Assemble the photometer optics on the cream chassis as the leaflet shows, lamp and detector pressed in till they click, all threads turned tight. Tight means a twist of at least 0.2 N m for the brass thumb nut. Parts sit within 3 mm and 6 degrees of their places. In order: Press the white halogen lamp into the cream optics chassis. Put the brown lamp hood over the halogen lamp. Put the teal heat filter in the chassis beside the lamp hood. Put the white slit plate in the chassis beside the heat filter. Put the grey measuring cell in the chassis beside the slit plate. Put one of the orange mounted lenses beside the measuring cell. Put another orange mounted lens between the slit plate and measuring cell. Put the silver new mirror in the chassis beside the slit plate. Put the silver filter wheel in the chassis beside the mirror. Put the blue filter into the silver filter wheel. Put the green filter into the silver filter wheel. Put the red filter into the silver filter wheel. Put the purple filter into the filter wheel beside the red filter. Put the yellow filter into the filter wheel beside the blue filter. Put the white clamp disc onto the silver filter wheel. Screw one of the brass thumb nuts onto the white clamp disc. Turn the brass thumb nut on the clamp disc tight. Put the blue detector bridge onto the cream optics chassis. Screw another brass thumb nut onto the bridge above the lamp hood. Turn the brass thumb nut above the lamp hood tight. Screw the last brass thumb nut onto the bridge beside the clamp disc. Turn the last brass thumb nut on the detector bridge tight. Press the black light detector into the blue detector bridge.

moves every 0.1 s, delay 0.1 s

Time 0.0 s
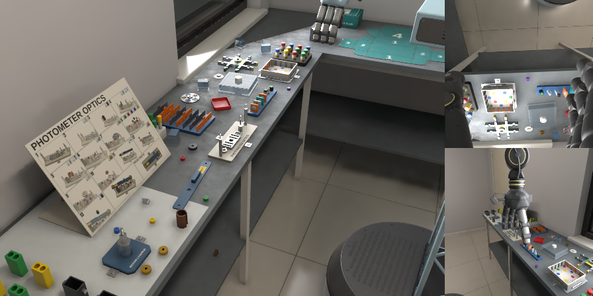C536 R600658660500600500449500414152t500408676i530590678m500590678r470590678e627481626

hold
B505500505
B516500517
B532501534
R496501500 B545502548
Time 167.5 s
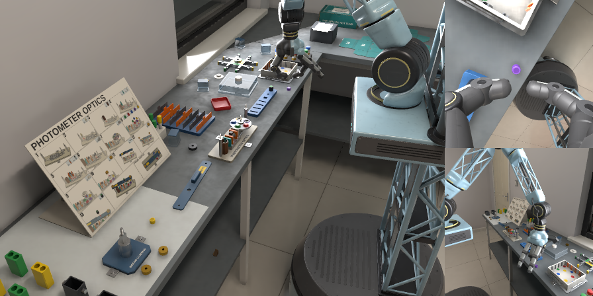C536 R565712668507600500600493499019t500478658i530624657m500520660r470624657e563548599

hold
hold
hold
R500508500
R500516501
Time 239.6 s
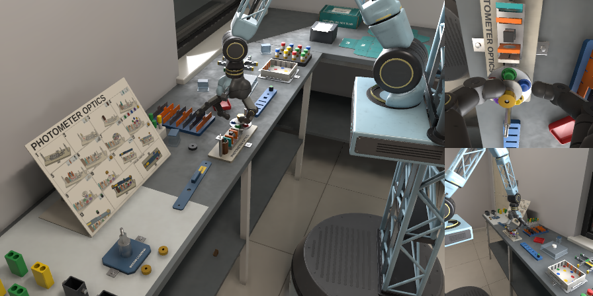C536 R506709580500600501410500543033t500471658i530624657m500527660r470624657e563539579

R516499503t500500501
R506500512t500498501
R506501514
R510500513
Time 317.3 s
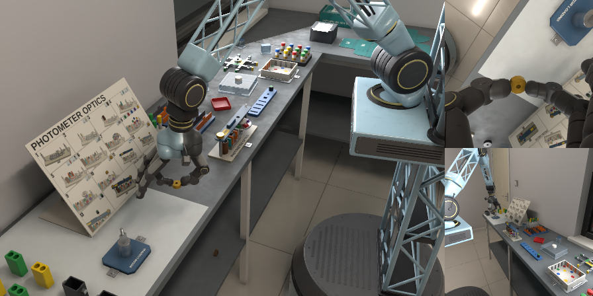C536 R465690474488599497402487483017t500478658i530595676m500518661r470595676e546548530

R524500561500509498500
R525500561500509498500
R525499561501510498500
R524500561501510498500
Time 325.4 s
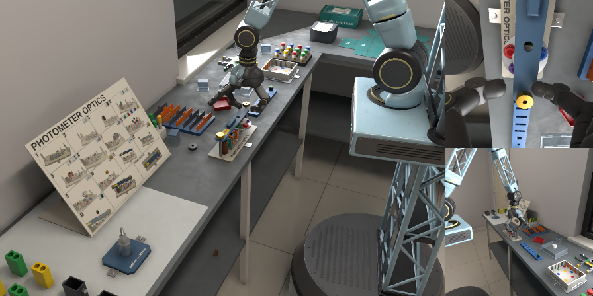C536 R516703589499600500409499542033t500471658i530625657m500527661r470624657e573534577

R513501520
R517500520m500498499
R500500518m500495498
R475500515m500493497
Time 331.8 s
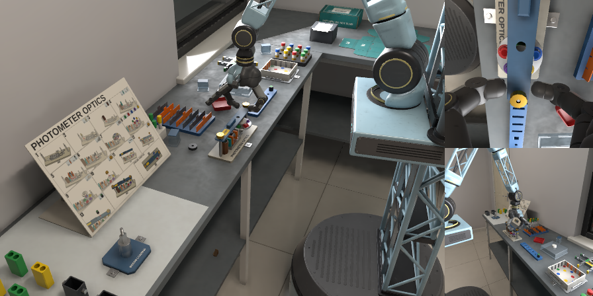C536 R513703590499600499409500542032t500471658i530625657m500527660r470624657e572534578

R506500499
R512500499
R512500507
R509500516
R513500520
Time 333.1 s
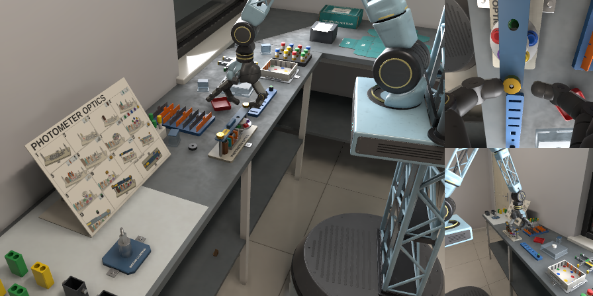C536 R513703595500600499409500542036t500467658i530625657m500527660r470624657e571535580

R527500486t500506499
R526499500t500502500
R511499516
R510501523t500499500
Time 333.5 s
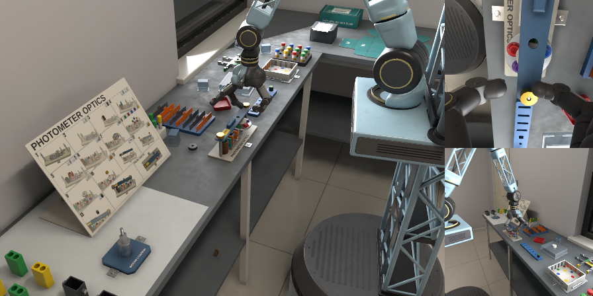C536 R517703590499600500409499542034t500472658i530625657m500529661r470624657e574533577

R516501522m500495499
R497500518m500494498
R473500514m500494498
R474501500m500499499
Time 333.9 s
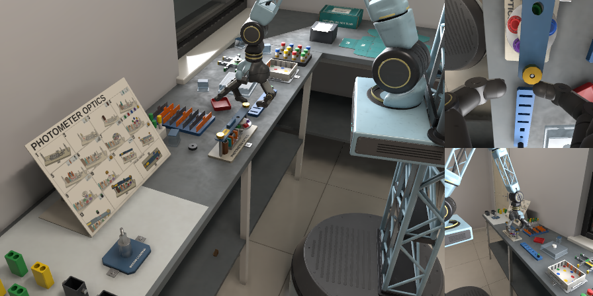C536 R521703598499600499409500542034t500471658i530625657m500529661r470624657e575534581

R489500485m500501500
R489499477
R484500479
R500501483t500505499
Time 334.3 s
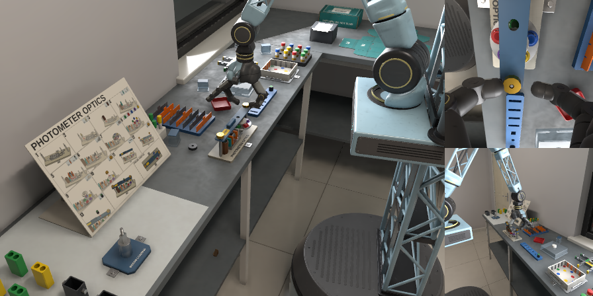C536 R513703595500600499409500542036t500467659i530625657m500526659r470624657e571535580

R523500488
R525499498
R512499508t500501500
R505501513t500499500m500499500
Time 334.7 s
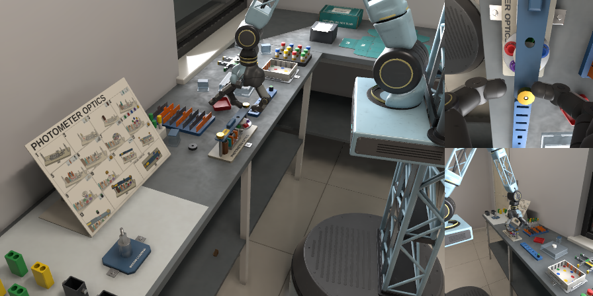C536 R517703590499600500409499542033t500472658i530625657m500528660r470624657e573533577

R508501514m500497500
R513501513
R512501512m500494499e507499509
R495500512m500493498e498503510
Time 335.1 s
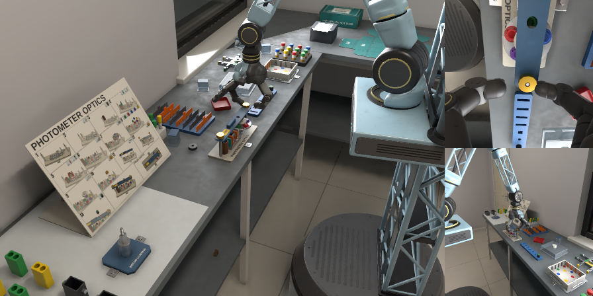C536 R519703596499600499409500542037t500471658i530625657m500531661r470624657e575533579

R477500511e489508508
R477501502m500499499e488507502
R489500492m500501500e494502496
R494498487m500502500e496499493
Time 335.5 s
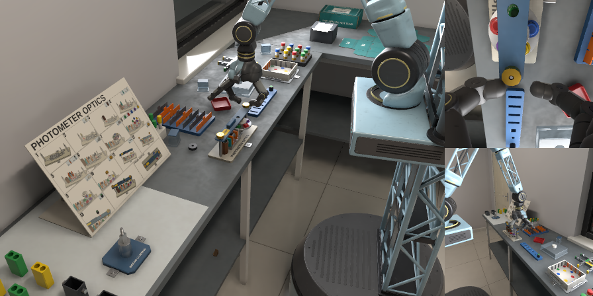C536 R514703600500600499409500542031t500470658i530625657m500525660r470624657e573535582

R491500485e495500493
R487500487t500503499
R488500489
R505500488t500505499
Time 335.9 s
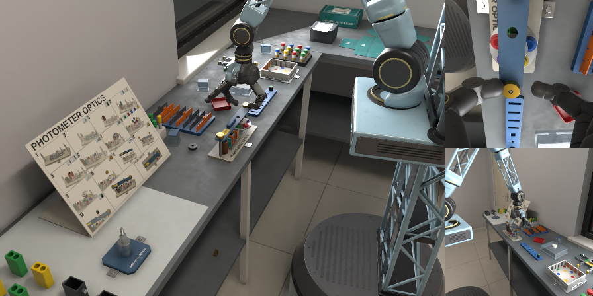C536 R512703594500600499409500542036t500467659i530625657m500527660r470624657e571535580

R523500489t500505498
R523499497t500502499
R511500507
R505501513t500499501m500499500
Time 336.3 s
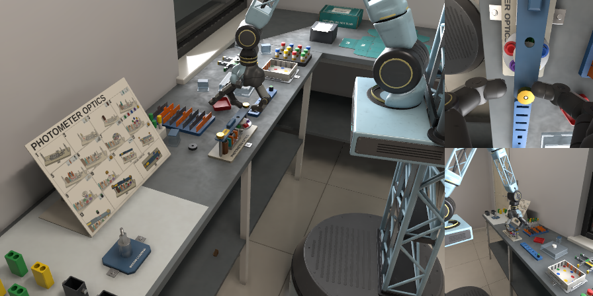C536 R517703590499600500409499542033t500472657i530625657m500528660r470624657e573533578

R509501515
R513500513
R512501511m500495499
R495500512m500493498
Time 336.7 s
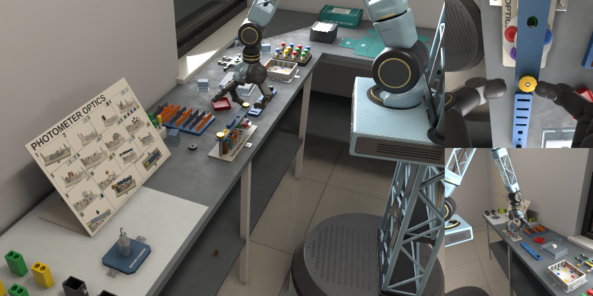C536 R519703596499600499409500542037t500471658i530625657m500532661r470624657e575533580

R477500512m500493498
R477501503m500498499
R489500493m500501500
R494499486
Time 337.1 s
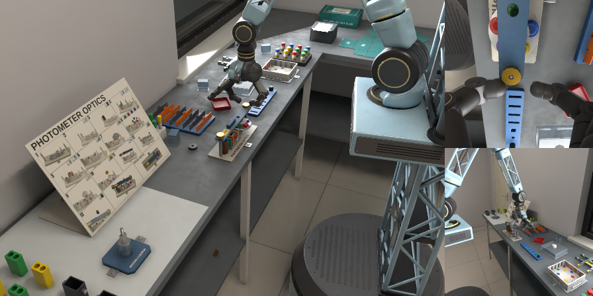C536 R514703600500600499409500542031t500470658i530625657m500525659r470624657e573535582

R491500485
R487500486t500503499
R487500488t500504498
R504500488t500505498
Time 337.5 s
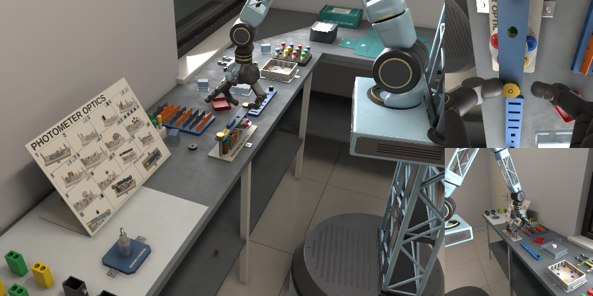C536 R512703594500600499409500542036t500467659i530625657m500526660r470624657e571535580

R524500489t500505498
R524499497t500502499
R511499508t500500501
R505501514t500499501
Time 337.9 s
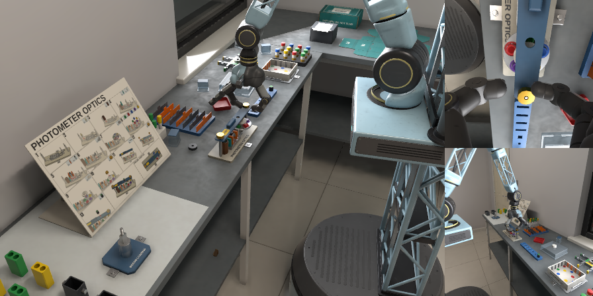C536 R516703590499600500409500542031t500472657i530625657m500526660r470624657e573533577

R509501516
R513501513
R513501510m500495499
R501500507m500493499
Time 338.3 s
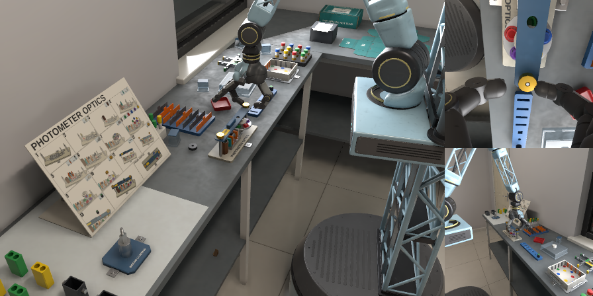C536 R519703596499600499409499542037t500471658i530625657m500532661r470624657e575533580

R486500503500499500500t500502500m500498499
R482500496500493500500t500502499i500499501m500498498r500499501
R489500490500486500500t500505498i500495504m500495497r500496503
R496499492501481500500t500499500i500499500m500499500r500501500
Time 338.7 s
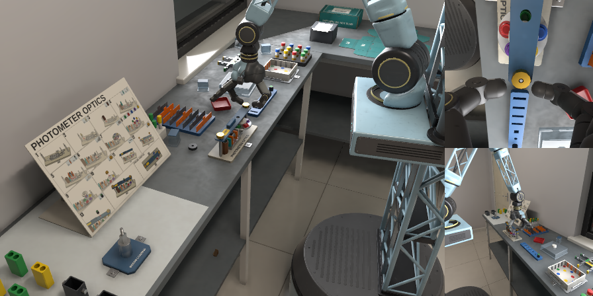C536 R517703598499600499409500541032t500472658i530625657m500527660r470624657e574534581

R499500497500480500500t500499500i500501499m500500501r500501499
R500501500500482500500t500501500i500499501m500497500r500498502
R500500501500484500500t500499500i500502499m500500501r500499500
R500500499500490500500t500502499i500498502m500496499r500502498
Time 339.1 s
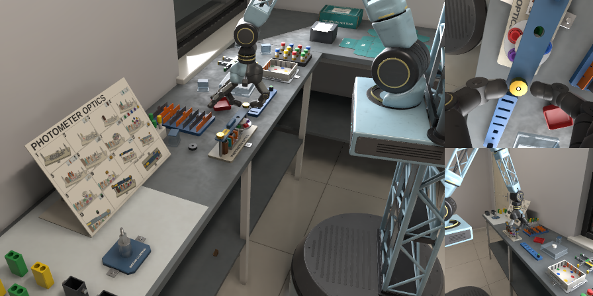C536 R515703595500600500401500512029t500473657i530624658m500525659r470621660e574535583

Rt500500501i500502498m500501501r500505496
Ri500501499
Rr500505496
R500500500500500500500
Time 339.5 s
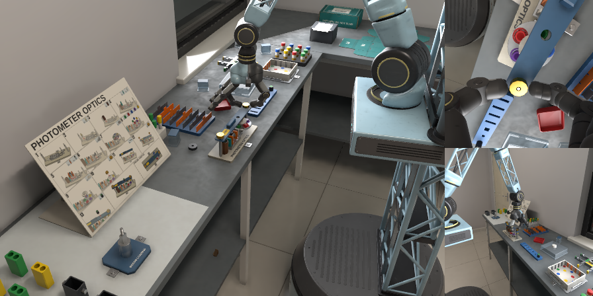C536 R515703595500600500400500503027t500473658i530624658m500524660r470622659e574535584

R500500501500498500500
R500500500500496500500r500502498
R500500500500496500500r500502498
hold
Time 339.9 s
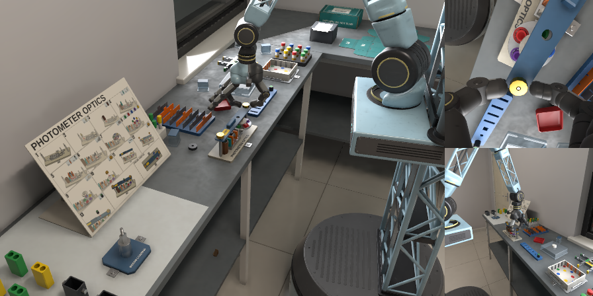C536 R515703595500600500400500500028t500473658i530625657m500524660r470623659e574535584

hold
Rt500502499m500498500
Rt500505499m500495500
hold
Rt500504500m500495500
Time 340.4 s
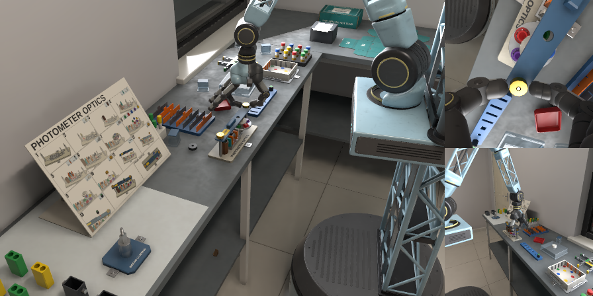C536 R515703595500600500400500499025t500474658i530625657m500523660r470622659e574535584

Rt500502499i500499501m500494498r500502498
Rt500509495i500495505m500483490r500499501
Rt500516490i500493506m500473482r500495504
Rt500518489i500492506m500471480r500492506
R501499500500501500500t500519490i500491507m500470481r500491507
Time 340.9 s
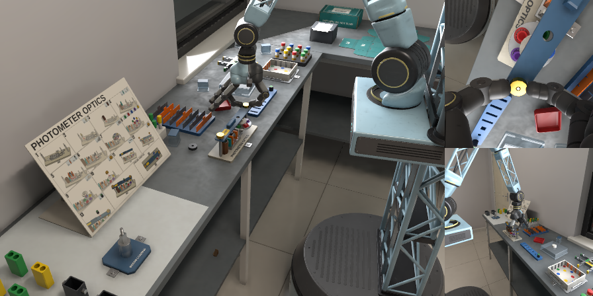C536 R515703595500600500400500499018t500477657i530621661m500519659r470620661e574535584

R501499500500506500500i500494504r500492506
R501499500500512500500i500497502r500492505
R500499500500515500500i500499500r500494504
R500499500500516501500i500502499m500469480r500495503
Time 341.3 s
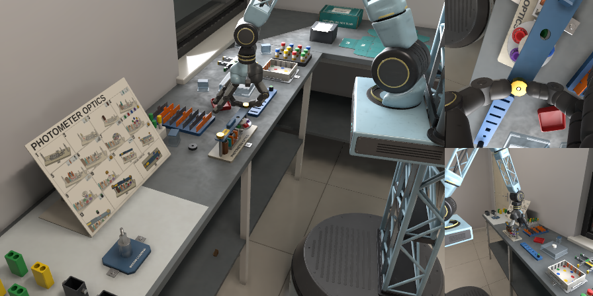C536 R515703595500600499400500507018t500479657i530606671m500520660r470610669e574535583

R500500500500516501500r500494503
R500500500500516500500e500500497
R500500500500515500500r500495502
R501500501500515500500i500501499r500495502
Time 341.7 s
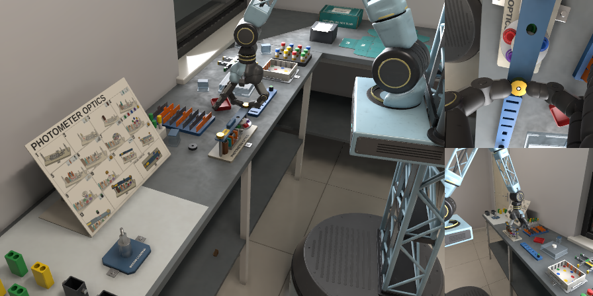C536 R515703595500600499405500530017t500478657i530607671m500519660r470602673e573535581

R501500500500515500500r500494503
R501500500500515500500
R501500500500512500500
R501500500500508500500
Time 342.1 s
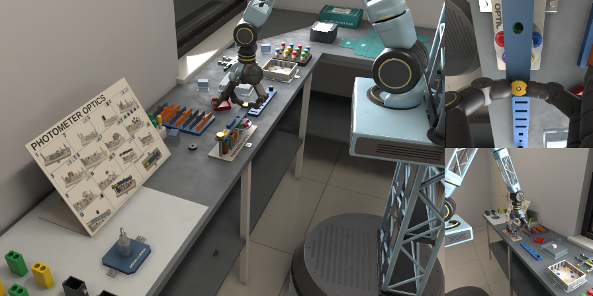C536 R515703595500600499413500549017t500479657i530603673m500519660r470596676e573534579

R501500501500506500500
R501500501500506500500
R501500500500506500500
R501500500501505500500
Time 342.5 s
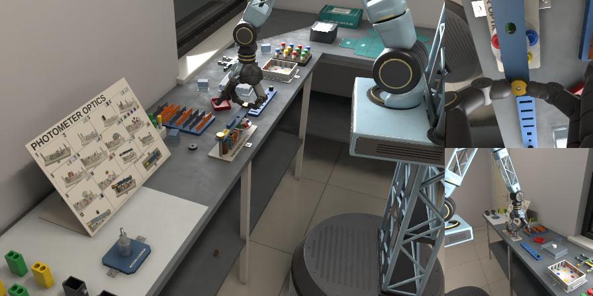C536 R515703595500600499418500558017t500479657i530603674m500519660r470595676e572534578

R501500500501506500500
R500500500500499500500
hold
hold
